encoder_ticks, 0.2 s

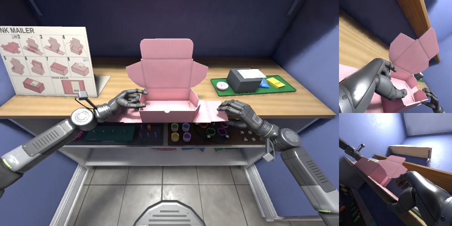R joints 9 46 -2 104 141 -42 -92, 492 -227 865, 56 69 -46, 22 42 88, 54, tips 15 13 124, 21 81 125, 4 81 125, -12 81 122, -27 83 109. L joints 47 56 -49 108 128 -13 22, 528 107 919, 0 -100 -9, -100 0 -2, 40, tips 23 -9 125, 19 -84 126, 6 -44 73, -9 -41 65, -22 -40 58. Torso joints 188. Base. Head 0 40. Camera 151 -1 1267, 66 0 -75, 0 -100 0
2153,2574,2026,3235,3650,1574,1004,54,15,13,124,21,81,125,4,81,125,-12,81,122,-27,83,109,2586,2690,1485,3275,3499,1896,2300,40,23,-9,125,19,-84,126,6,-44,73,-9,-41,65,-22,-40,58,188,0,0,2048,2049,2503

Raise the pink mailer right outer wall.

2195,2612,2011,3261,3633,1592,1073,54,15,13,125,21,81,125,4,82,125,-12,82,122,-27,83,109,2573,2684,1488,3265,3503,1888,2292,44,15,-6,125,15,-87,125,6,-44,73,-9,-41,65,-22,-40,58,187,0,0,2048,2049,2503
